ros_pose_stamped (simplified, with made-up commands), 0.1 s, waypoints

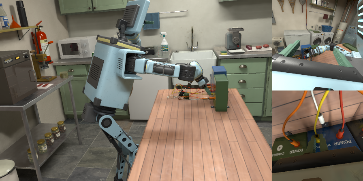R 593 -340 60, 43 -33 -84, 61 79 0, 13. L 330 46 565, 41 -91 -7, -91 -41 -9, 110. Base. Camera -562 -1628 682, 39 87 -32, 90 -43 -8
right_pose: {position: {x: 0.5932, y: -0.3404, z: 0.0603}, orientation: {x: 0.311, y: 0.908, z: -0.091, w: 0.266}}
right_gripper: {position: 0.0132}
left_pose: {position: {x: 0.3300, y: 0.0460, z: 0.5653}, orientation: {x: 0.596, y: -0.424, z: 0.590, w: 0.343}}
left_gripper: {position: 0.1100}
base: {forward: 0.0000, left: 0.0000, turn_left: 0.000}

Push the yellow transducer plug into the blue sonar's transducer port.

right_pose: {position: {x: 0.5913, y: -0.3389, z: 0.0604}, orientation: {x: 0.311, y: 0.910, z: -0.088, w: 0.260}}
right_gripper: {position: 0.0302}
left_pose: {position: {x: 0.3298, y: 0.0464, z: 0.5654}, orientation: {x: 0.596, y: -0.424, z: 0.590, w: 0.343}}
